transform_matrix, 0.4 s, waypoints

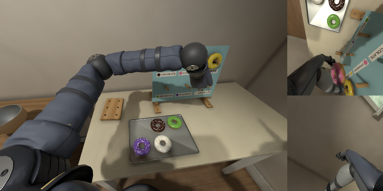R 473 -429 471, 100 2 -1, 2 -100 -3, 96, tips 15 -12 123, 21 106 124, 4 106 125, -13 107 122, -28 104 102. L 611 -33 288, 97 -19 -16, 22 34 91, 68, tips 15 -5 125, 24 -88 126, 6 -88 125, -10 -41 61, -22 -40 55. Head 24 42. Camera 126 34 533, 68 30 -67, 41 -91 0
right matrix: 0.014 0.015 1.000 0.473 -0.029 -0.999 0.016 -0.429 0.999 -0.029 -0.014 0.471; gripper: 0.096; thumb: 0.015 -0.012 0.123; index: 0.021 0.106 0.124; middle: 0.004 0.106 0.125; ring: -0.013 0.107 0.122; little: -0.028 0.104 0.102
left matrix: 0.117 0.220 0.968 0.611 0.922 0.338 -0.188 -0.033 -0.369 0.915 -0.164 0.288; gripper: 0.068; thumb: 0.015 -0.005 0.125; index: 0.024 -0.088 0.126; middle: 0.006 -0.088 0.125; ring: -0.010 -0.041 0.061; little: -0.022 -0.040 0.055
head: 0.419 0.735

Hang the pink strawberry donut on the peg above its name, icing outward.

right matrix: 0.015 0.016 1.000 0.473 -0.029 -0.999 0.017 -0.429 0.999 -0.029 -0.014 0.471
left matrix: 0.111 0.051 0.993 0.666 0.943 0.312 -0.121 -0.016 -0.315 0.949 -0.013 0.313; gripper: 0.053; thumb: 0.015 -0.009 0.125; index: 0.024 -0.086 0.126; middle: 0.006 -0.087 0.125; ring: -0.010 -0.041 0.062; little: -0.022 -0.041 0.055
head: 0.416 0.735
